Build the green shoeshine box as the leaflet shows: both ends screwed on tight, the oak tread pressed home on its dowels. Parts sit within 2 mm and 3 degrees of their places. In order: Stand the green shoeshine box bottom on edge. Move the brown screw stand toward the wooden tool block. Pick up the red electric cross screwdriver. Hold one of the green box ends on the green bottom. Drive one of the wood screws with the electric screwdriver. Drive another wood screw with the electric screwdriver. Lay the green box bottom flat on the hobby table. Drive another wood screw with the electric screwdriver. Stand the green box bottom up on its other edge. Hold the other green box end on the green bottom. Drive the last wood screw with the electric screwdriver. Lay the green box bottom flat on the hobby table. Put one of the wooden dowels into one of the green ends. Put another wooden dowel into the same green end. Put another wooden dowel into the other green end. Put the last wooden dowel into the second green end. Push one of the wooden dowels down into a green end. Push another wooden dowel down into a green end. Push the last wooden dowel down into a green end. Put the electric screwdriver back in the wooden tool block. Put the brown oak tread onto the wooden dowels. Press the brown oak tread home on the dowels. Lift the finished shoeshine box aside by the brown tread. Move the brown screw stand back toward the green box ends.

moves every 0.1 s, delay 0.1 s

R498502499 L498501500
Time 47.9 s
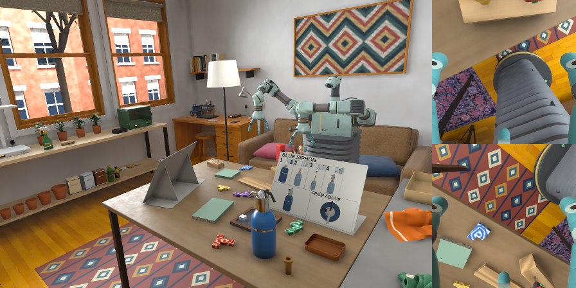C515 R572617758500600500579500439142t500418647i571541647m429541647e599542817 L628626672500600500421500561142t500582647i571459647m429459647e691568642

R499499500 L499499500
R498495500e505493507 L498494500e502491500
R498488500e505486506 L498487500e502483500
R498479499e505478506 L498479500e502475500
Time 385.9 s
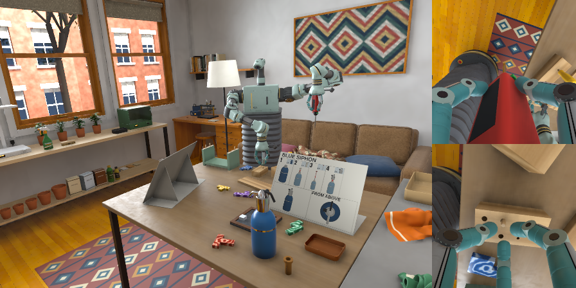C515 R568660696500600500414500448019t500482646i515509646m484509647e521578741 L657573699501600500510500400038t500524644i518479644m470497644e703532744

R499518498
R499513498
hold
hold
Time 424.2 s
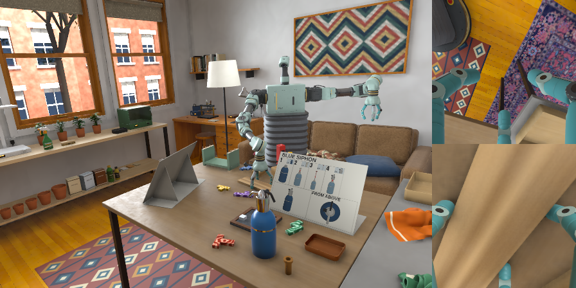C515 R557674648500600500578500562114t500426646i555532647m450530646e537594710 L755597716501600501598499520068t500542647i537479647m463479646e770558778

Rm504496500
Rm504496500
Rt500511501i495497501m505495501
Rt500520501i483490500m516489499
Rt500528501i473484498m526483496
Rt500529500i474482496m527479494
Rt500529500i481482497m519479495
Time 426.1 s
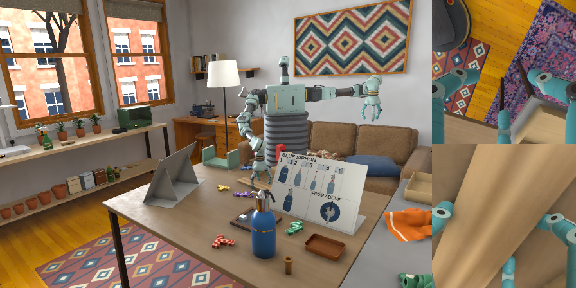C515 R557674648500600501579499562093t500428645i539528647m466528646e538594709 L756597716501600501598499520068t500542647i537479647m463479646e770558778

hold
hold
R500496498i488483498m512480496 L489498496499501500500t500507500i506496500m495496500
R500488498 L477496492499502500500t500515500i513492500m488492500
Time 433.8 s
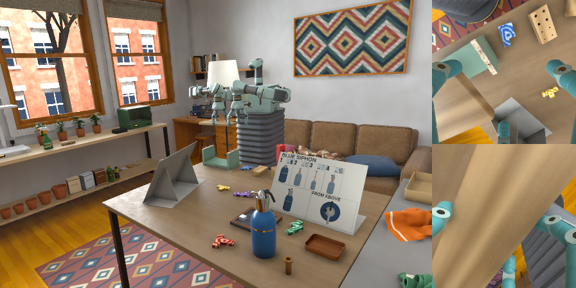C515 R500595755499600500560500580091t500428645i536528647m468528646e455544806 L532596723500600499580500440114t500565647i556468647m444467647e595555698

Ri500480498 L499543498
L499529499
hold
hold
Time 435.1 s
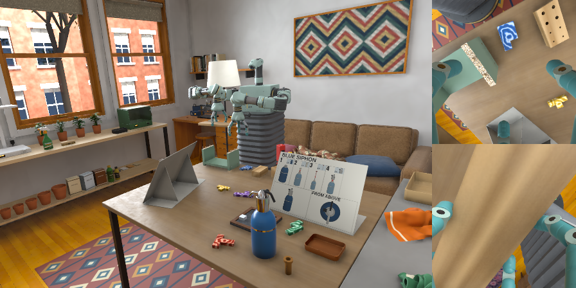C515 R497598758499600500561500579091t500427645i536527647m468528646e453547810 L532610722500600500579500439114t500565647i556468647m444467647e596563698

R496546507
R502556501
R505560498
R508560494
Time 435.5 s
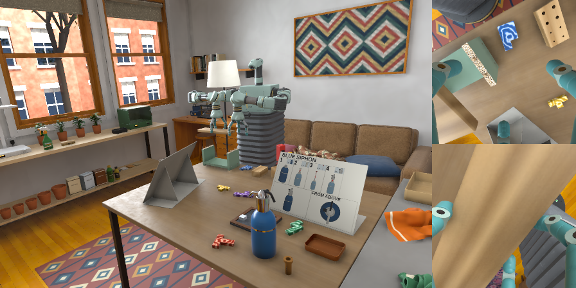C515 R497615760500600500561500579091t500427645i536527647m468528646e451557811 L532610722500600500579500439114t500565647i556468647m444467647e596563698

R511559490
R512552489
R510542489
R507529492
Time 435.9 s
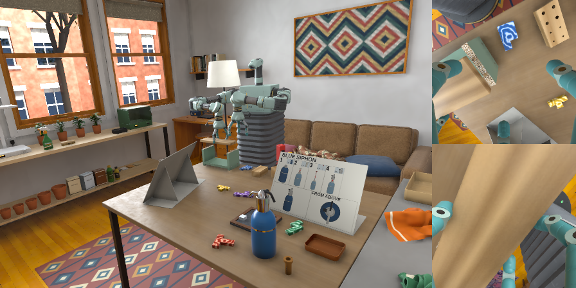C515 R500633757500600501561500579091t500427645i536527647m468528646e453569808 L532610722500600500579500439114t500565647i556468647m444467647e596563698

R503518495
R501510498
hold
hold
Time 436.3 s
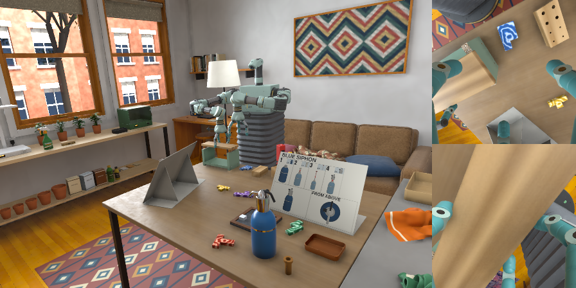C515 R501637757500600500561500579091t500427645i536527647m468528646e454572807 L532610722500600500579500439114t500565647i556468647m444467647e596563698

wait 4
R500500498
hold
hold
R500501498
R500502498
R500504498501500500500
R499506498
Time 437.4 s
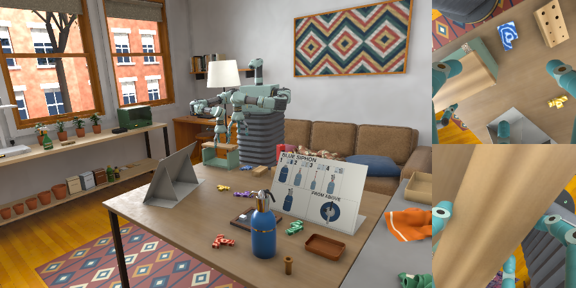C515 R501638756500600500561500579091t500427645i536527647m468528646e455573806 L532610722500600500579500439114t500565647i556468647m444467647e596563698

R499507498
R499507499
R500507499
R500507499500501500500
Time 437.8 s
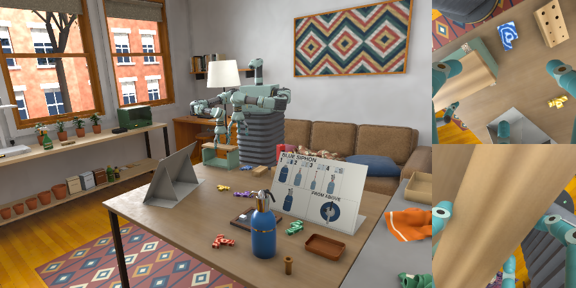C515 R501639756500600501561499579091t500427645i536527647m468528646e455573806 L532610722500600500579500439114t500565647i556468647m444467647e596563698

R499508499
hold
hold
hold
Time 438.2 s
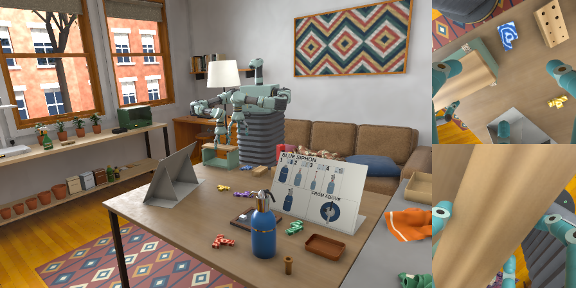C515 R501640756500600501562500579091t500427645i537527647m468528646e455574806 L532610722500600500579500439114t500565647i556468647m444467647e596563698

R499501498500500500500
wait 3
R499501499
hold
hold
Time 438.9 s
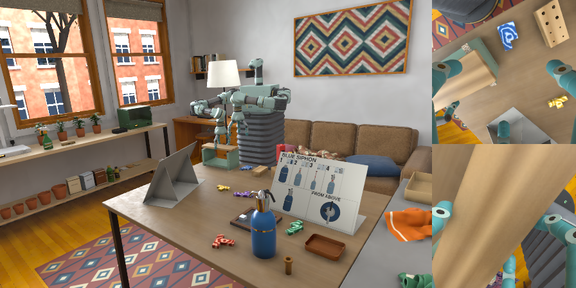C515 R501640756500600501562499579091t500427645i537527647m468527646e455574806 L532610722500600500579500439114t500565647i556468647m444467647e596563698

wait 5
Rt500525503i498486499m503482498 Lt500494500i498501500m503502500
Rt500509502i499495500m502495500 Lt500485500i491505500m510506500
Rt500499500i501500500m499500500 Lt500487500i490505500m510506500
Rt500498500i502501500m498501500 Li490505500m510506500
Rt500497500i504501500m497501500 Li490506500m510506500
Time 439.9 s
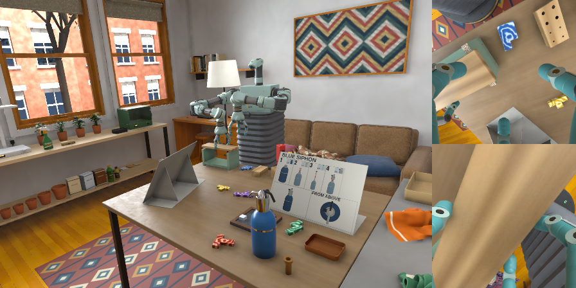C515 R501640756500600501562499579094t500425645i537528647m468529646e455574806 L532610722500600500579500439093t500552647i548472647m453473647e596563698

Rt500497499i505501500m496501500 Lt500498500i490506500m510506500
Rt500496500i519506499m480507500 Lt500496500i490506500m510506500
Rt500492501i526509499m467513499 Lt500493500i490506500m510506500
Rt500496502i521508499m473507500 Lt500489500i491506500m509505500
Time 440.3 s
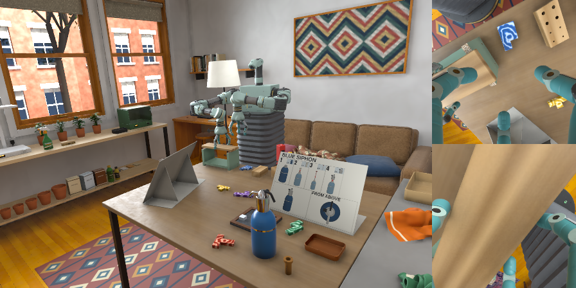C515 R501640756500600501562500579113t500420644i549532647m456533647e455574806 L532610722500600500579500439073t500549647i537479647m464479647e596563698

Rt500502501i510504499m486502499 Lt500488500i495503500m504503500
Rt500507501m497498500 Lt500492500i499501500m501500500
Rt500508500i501499500m500498500 Lt500490497i485509495m515508495
Rt500505500 Lt500497500i498501500m502501500
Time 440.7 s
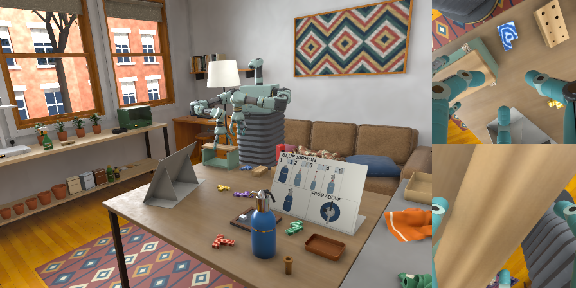C515 R501640756500600501562500579136t500420646i564538646m436538646e455574806 L532610722500600500579500439056t500537647i531483647m470483647e596563698

Rt500503500 Lt500489497i487507495m512507496
Lt500500501i506497502m494497502
R500499498 Lt500502501
R500495498501500499500
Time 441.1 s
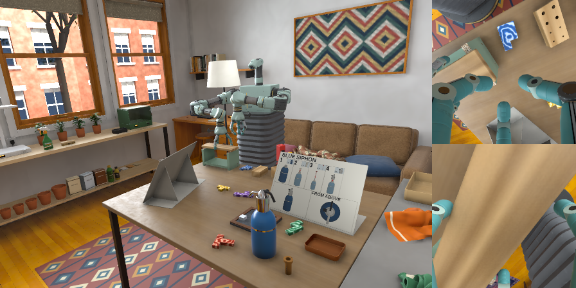C515 R501640756500600501562500579132t500426646i565537646m436537646e455574806 L532610722500600500579500439040t500530645i523487645m477486645e596563698

R499485499
R497477500i497498500m504498500 Li501499500
R484477507500500500500i489494500m511494500 L496506502
R469484515i489494500m511494500 L492511507
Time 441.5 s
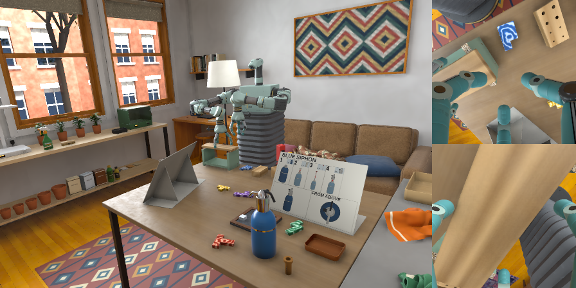C515 R501634756500600501562499579129t500426646i563536647m438536646e454570807 L532610722500600500579500439050t500533647i529484647m472484646e596563698

R454493522499500500500t500499500i489494500m511494500 L486520513
R447498525i489494500m511493500 L481526518
R450501523i489494500m511493500 L478531521
R460501518i489494500m511494500 L477533522
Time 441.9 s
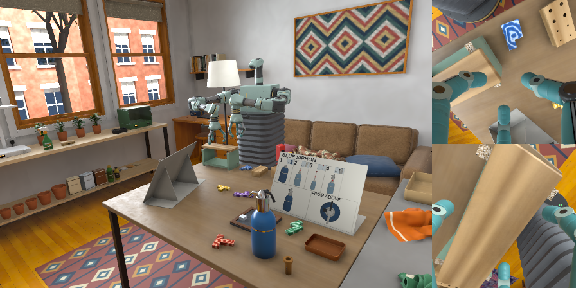C515 R487631763501600500562499579108t500425646i548528647m452527646e448566822 L528616727500600500579500439050t500533647i529484647m472484646e590568700

R475501511i490494500m511494500 L477534522
R488501504i490494500m511494500 L478533521500500500500
Ri490494500m510494500 L481529518
Rt500511501i496498499m504498499 L485523514
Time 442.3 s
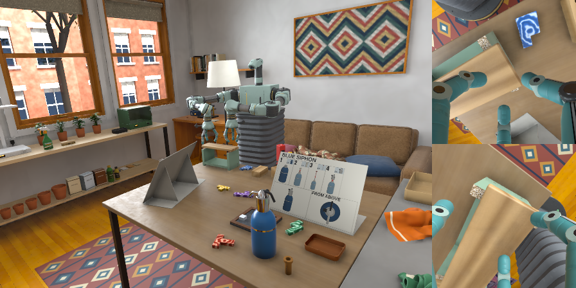C515 R478631767501600500562499579089t500425646i536521647m465520646e446566827 L520627734500600500579500439050t500533647i529484647m472484646e582575705

Rt500532500i479488493m520488493 L490515508
Rt500515500i496498500m503498500
Rt500513499
Rt500511499
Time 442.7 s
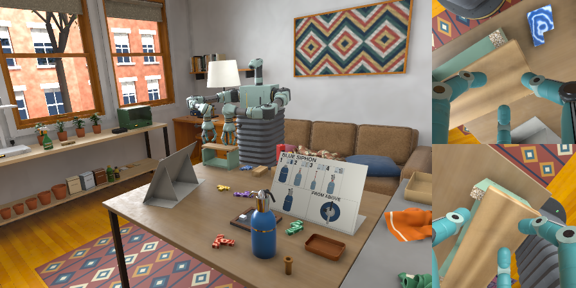C515 R478631767500600500562499579056t500447647i524514644m476514644e446566827 L517631737500600500579500439050t500533647i529484647m472484646e579577707

hold
Rt500512500
Rt500508500i496497499m504498499
Rt500520494i474485488m525485488
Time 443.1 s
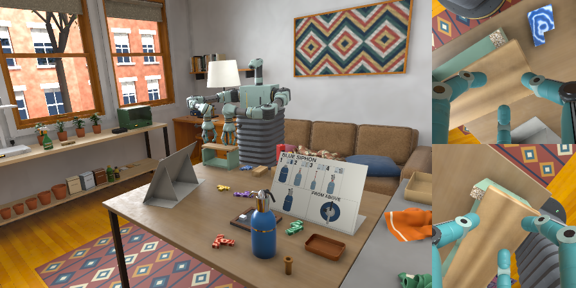C515 R478631767500600500562500579054t500461646i528517646m472516646e446566827 L517631737500600500579500439050t500533647i529484647m472484646e579578707

Rt500502500i501500500m499501500 L501502498
Rt500500502m493504503
Rt500495503
L500502498
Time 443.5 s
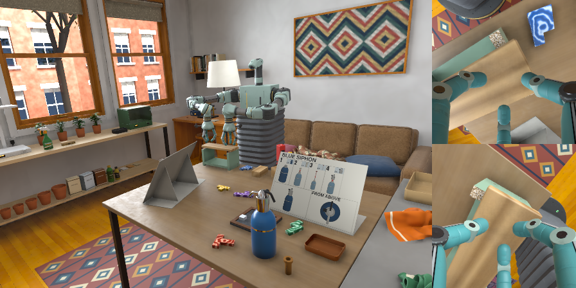C515 R478631767500600500562500579044t500467646i525514645m475514646e446566827 L517631737500600500579500439050t500533647i529484647m472484646e580578707

L500502498
hold
hold
R500505499 L499506499
R499510499 L499510499501500500500
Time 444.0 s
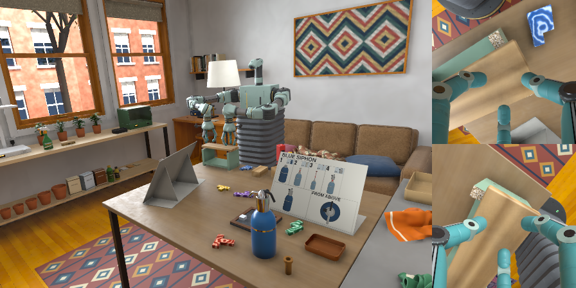C515 R478631767500600500562500579049t500467647i529516646m472516647e446566827 L517632737500600500579500439050t500533647i529484647m472484646e580578707

R499514499500500501500 L499514499
R499516498 L499515499
R500515498 L499514499
R500514498 L500513499
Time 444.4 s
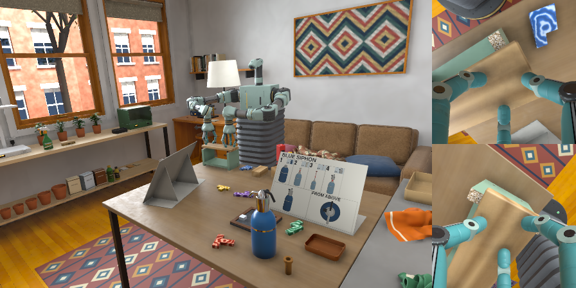C515 R478636767500600500562500579049t500467647i529516646m472516646e447568827 L517636737500600500579500439050t500533647i529484647m472484646e580581708

R500513499 L500513499
R499515499500500500500 L500516498
R499518499i500501501m498501501 L499518498
R499520499 L500520498m500499501
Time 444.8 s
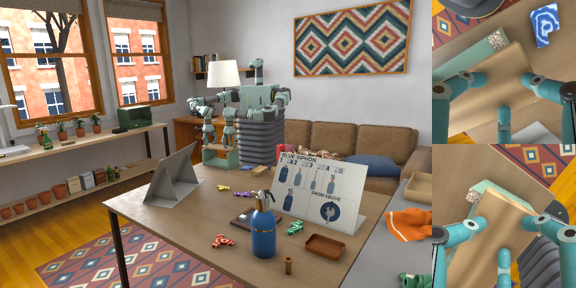C515 R478637767500600499562501579049t500467646i529516646m473516646e447569827 L517637737499600500579500439050t500533646i529484646m471484646e580581708

R499521498m497501501 L500521498i500499501
R499521499 L500521498t500496499i494503499m506503499
Rt500501500m499500501 L500521498t500489497i486508495m515508495
R499520499t500507498i491495498m508495498 Lt500481494i477513491m523513490
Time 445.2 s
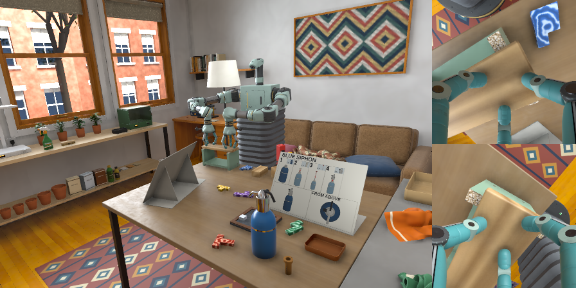C515 R478637767499600499562502579049t500467646i529516645m473516645e447570827 L517637737499600499579500439044t500533645i525486645m475486645e580582708

Rt500515495i482490494m517490494 L499519499t500476491i474515486m527515486
Rt500522491i473485488m526484488 Lt500504504i512493505m488493505
Rt500518493i477487490 Lt500515508
Rt500488506i514508507m484509507 Lt500526512i521487509m478487509
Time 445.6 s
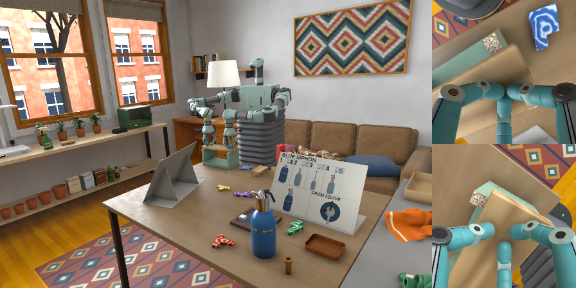C515 R478640766498600498562502579002t500488636i507504636m494503636e447571826 L517639737500600500579500439016t500517640i514493640m487493640e579582709

Rt500475512 Lt500526509i519488507m480488507
Rt500468513i523514510m476514510 Lt500526507i518488506m481488506
R498516500t500470509i522514508m478513508 L502518497t500525506i517489506m482489505
R497520499t500472507i521513507m480513507 L501521496i516490505m484489505
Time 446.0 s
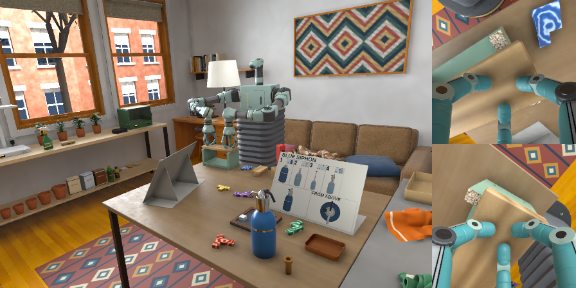C515 R479638767499600498562502579031t500475643i520511642m480511643e447570827 L516638738499600500579501439042t500528644i524486644m474485645e579582709

R497523499t500475505i521513506m480512506 L501523496t500519504i516490505
R498526500t500480504i521512506m480512506 L502525496t500519503m487491504
Rt500483503i521512506m479512506 Lt500520503i517489505m486490504
Ri522512506m478511506 Lt500520504i517488505
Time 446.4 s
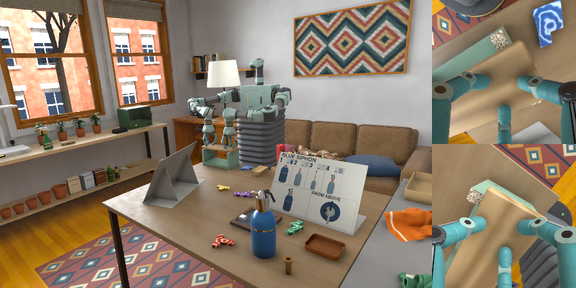C515 R478638767499600497562503579043t500465645i523514644m478515644e447570827 L516638738498600500579502439044t500530644i525486645m473485645e580583709

Rt500488502i523513506m477512506 Lt500519504i518488505m486490505
Rt500491502i524513506m475512506 Li519488505
Rt500493502i525513506m474512505 Li520488505m485491505
Rt500494502i526514506m473512505 Lt500514504i520488505
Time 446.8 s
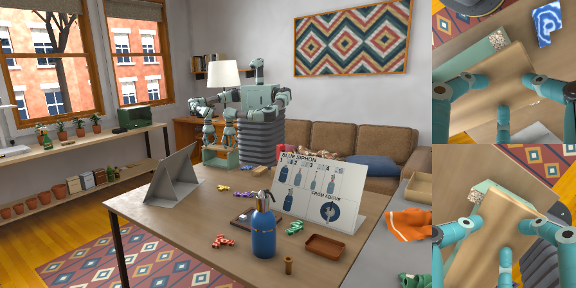C515 R478638766499600498562503579046t500462646i524515644m477516644e447570826 L517637738498600500579501439048t500535645i526484645m473483646e580583709

R498525502t500496503i527514506m471512506 L501522497i521488505m484491504
R498521502t500496503i529514506 L501517497t500511504m483491504
R498515503t500497502m471511505 L501509497
R498507503t500497501m471510504 L501499498t500509503i520488504m484492503
R499499503t500500501i527512504 L500490500501501499500t500517500i529484500m477489500
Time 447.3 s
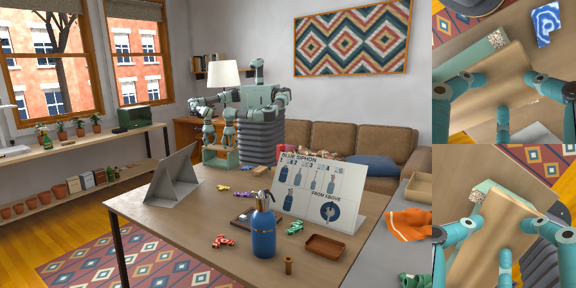C515 R478637766500600498561501579055t500461648i528518647m470519647e447570826 L517637737499600500579501439060t500541648i530482648m468480648e580582708

R500492504t500505499 L498482503500504499500t500513498i534481495m471486496
R498485505t500495499i525512497m481509497 L494480507499513500500t500514498i525487494m476488495
R496476506t500486498i513507495m496504496 L491485513499527500500t500516498i510495497m488493497
R489473511t500479499i502502496m502503497 L488494516500539500500t500519499i505498500m492495500
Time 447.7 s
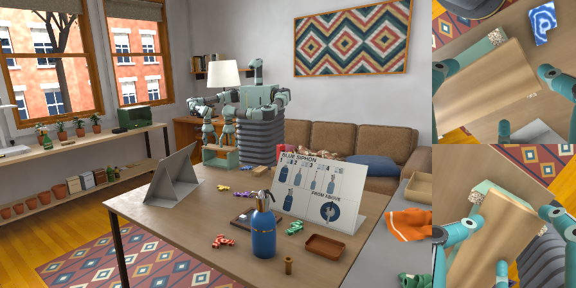C515 R477634767500600500562500579096t500460647i556530649m443529649e446567828 L516632738500600500574500433120t500559647i564463645m439465646e578576708

R480473517i494498499m507500499 L485500518501545500500i501500501m497497501
R472474522500500500500t500493500i493497500 L483503517501548500500i500500501m498499501
R467474525t500498500m503499500 L482504519500548500500t500502500
R466474527499500500500i497499500 L482504519500548500500i499500501
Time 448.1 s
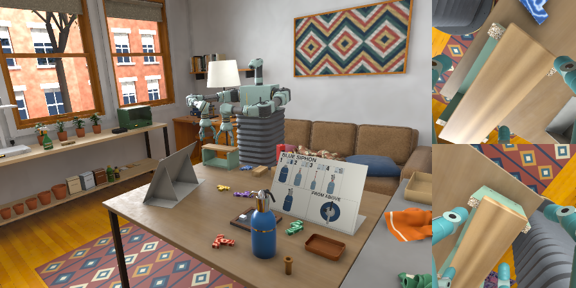C515 R471624773500600499562501579102t500442647i552529646m448530647e444561838 L511631744500600501532500405136t500575646i566462646m434462646e571572711

R466473528 L483504519500548500500
R467473528 L483504519501549500500
R467473528500500501500 L483504519501549501500
R467474527 L484504517501545501500
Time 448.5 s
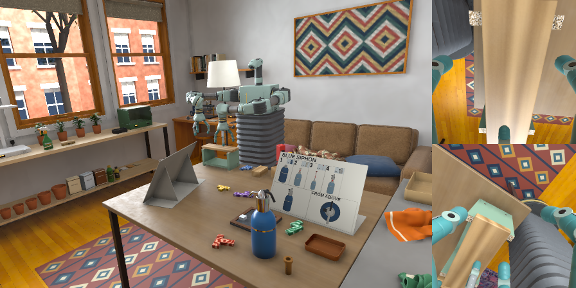C515 R459615783500600498562502579100t500442647i551529646m449529646e444555851 L505632751501600500478500403136t500575646i566462647m434462646e564568716

R466474527 L487503513500537501500
R469476525500500500500 L491503509500526500500
R474480521 L495502504
R483486514
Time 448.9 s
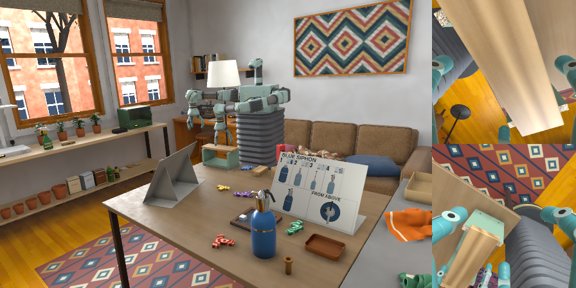C515 R448606792499600498562502579100t500442647i551529646m449529646e445552861 L501632756500600500441501419135t500575646i565462647m434462646e560566720

R491493507
L499502498
hold
hold
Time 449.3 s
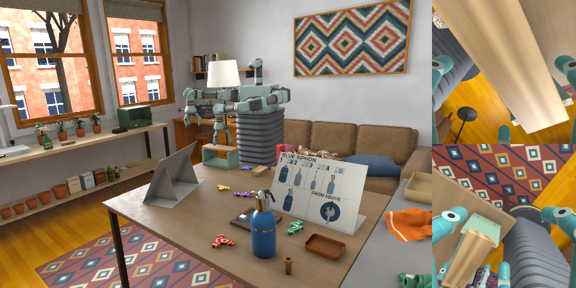C515 R445603795499600498562502579100t500442647i551529646m449529646e445551863 L501632756500600500439501421135t500575646i565462647m434462646e560566720

hold
L499511499
L499521499
L500529499e500520503
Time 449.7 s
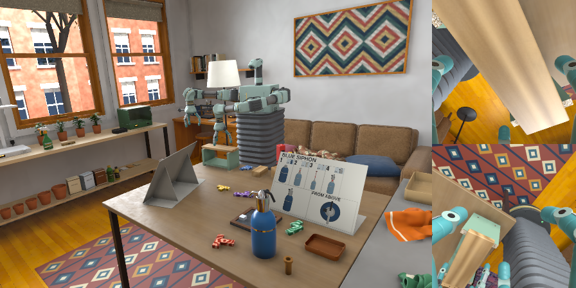C515 R445603795499600498562502579100t500442647i551529646m449529646e445551863 L500634756500600500439500421135t500575646i565462647m434462646e560567720

L500530499500500501500
L500522499
hold
L499505499
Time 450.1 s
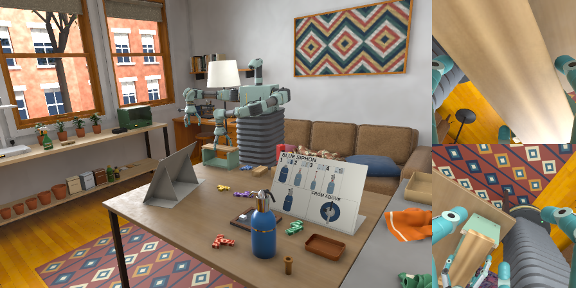C515 R445603795499600498562502579100t500442647i551529646m449529646e445551863 L500642756500600500439500421135t500575646i565462647m434462646e560573721

Lt500496500i497502500m504502500
Lt500495500i496502500m505502500
Li496502500m505502500
Lt500502500i496502500m504502500
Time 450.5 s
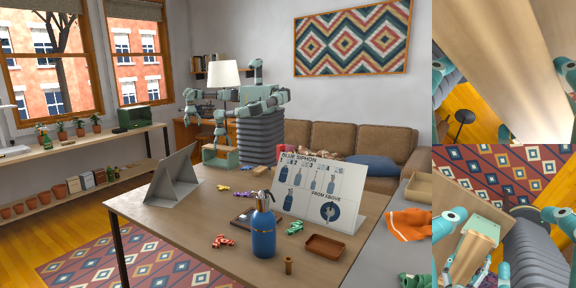C515 R445603795499600498562502579100t500442647i551529646m449529646e445551863 L500642756499600500439500421125t500572646i561465647m440465647e560573721

Li496502500m504503500
Li496502500m504503500
Li496502500m505503500
Li496503500m505502500
Li496503500m505502500
Li496503500m505503500
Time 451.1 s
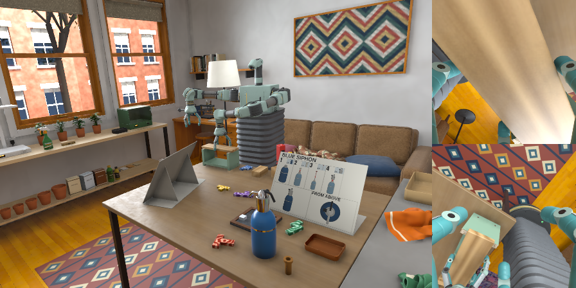C515 R445603795499600498562502579100t500442647i551529646m449529646e445551863 L500642756500600500439500421116t500574647i554469647m448469646e560573721

Li496503500m505503500
Li496503500m500501500
Li496503500
Li496503500
Li496503500
Li496503500
Li496504500
Li496504500
Li496504500
Lt500494500i499502500m502502500
Lt500480502i485511500m516510500
Lt500468500i470519495m531519496
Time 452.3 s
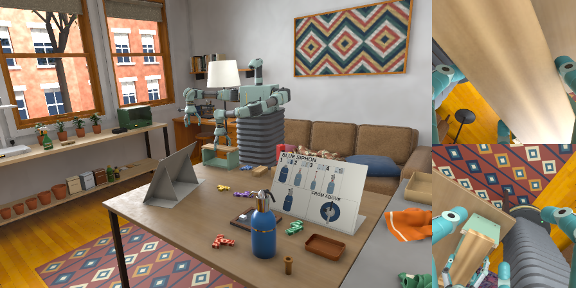C515 R445603795499600498562502579100t500442647i551529646m449529646e445551863 L500642756499600500439500421111t500573646i549470646m449469646e560573721

Lt500462498i461526489m539525490
Lt500462498i470526490m529525491
Li483527493m516526494
Li491528494m508527495
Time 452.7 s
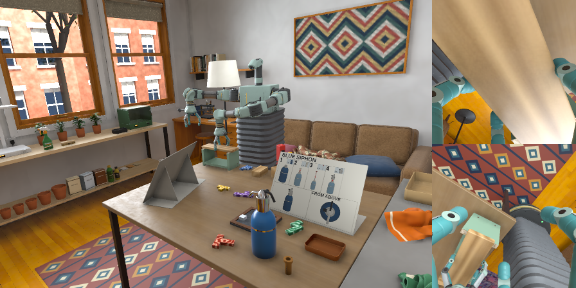C515 R445603795499600498562502579100t500442647i551529646m449529646e445551863 L500642756500600500439500421085t500571646i527471645m472471645e560573721

Lt500462499i492529494m507527495
Li493530494m506528495
Li494530494m505528495
L499496498i495530495m504528496
L499488498i496530495m503529496
L499480498i497531495m502529496
L499473499i482522491m518521492
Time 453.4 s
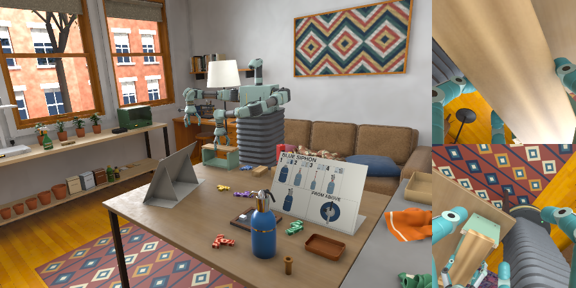C515 R445603795499600498562502579100t500442647i551529646m449529646e445551863 L501642756500600501439501421085t500572645i528472646m471472646e560573721

L500472500
L500480499
Li485524492m515523493
hold
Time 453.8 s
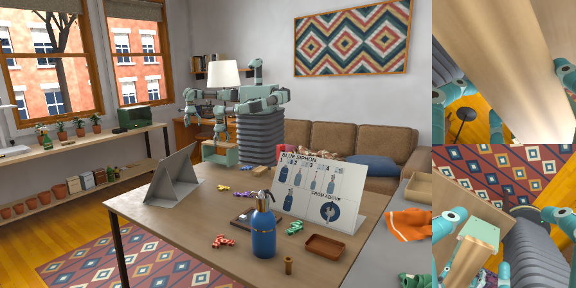C515 R445603795499600498562502579100t500442647i551529646m449529646e445551863 L500634756500600501439500421083t500570645i525471645m474470645e560567720

Lm513524493
hold
Li487525492
L500498498
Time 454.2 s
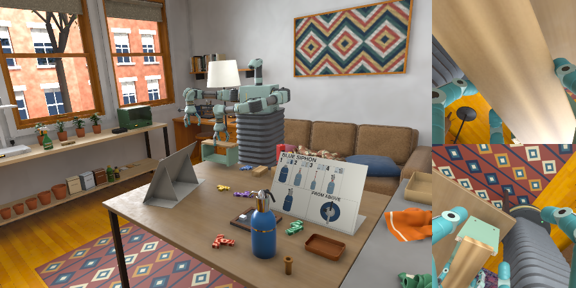C515 R445603795499600498562502579100t500442647i551529646m449529646e445551863 L500634756500600501439501421083t500571645i525471645m474471645e560567720

L502498491499501501500m512525493
L504498482
L507497469
L510497458499501500500
L511497452t500463500i488526493m512526493
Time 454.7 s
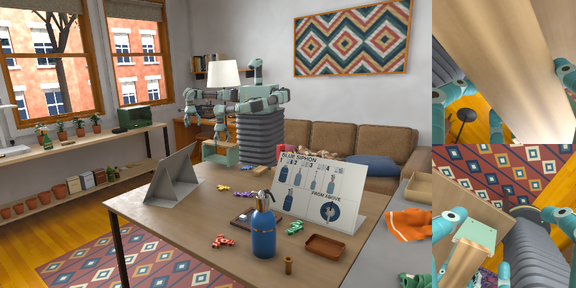C515 R445603795499600498562502579100t500442647i551529646m449529646e445551863 L502633750499600500438500421083t500571645i525471645m474471645e564567716

L512498449499502500500
L511498449
L511498449
L511498449499502501500
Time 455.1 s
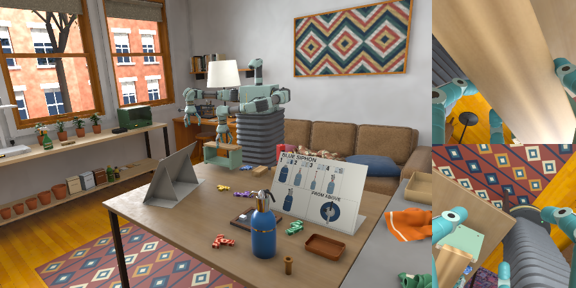C515 R445603795499600498562502579100t500442647i551529646m449529646e445551863 L506633736500600500437500422083t500571645i525471645m474471645e570565711

L512498449
L512497449m511526493
L512497449499501500500
L511497448499502500500
